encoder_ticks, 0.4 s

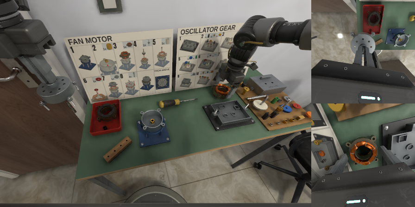R joints 110 29 -131 75 -64 24 -147, 618 -345 42, 0 0 -100, -97 -22 0, 98. L joints 156 37 -122 124 -72 48 -11, 387 270 301, 0 0 -100, -2 -100 0, 7. Torso joints 617. Base. Head 0 50. Camera 128 0 508, 64 0 -77, 0 -100 0
3300,2378,562,2905,1314,2326,372,98,3819,2464,657,3453,1232,2591,1918,7,617,0,0,2048,2047,2617

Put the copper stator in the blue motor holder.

3282,2380,563,2906,1328,2311,376,98,3821,2463,657,3453,1231,2593,1917,0,617,0,0,2048,2047,2617
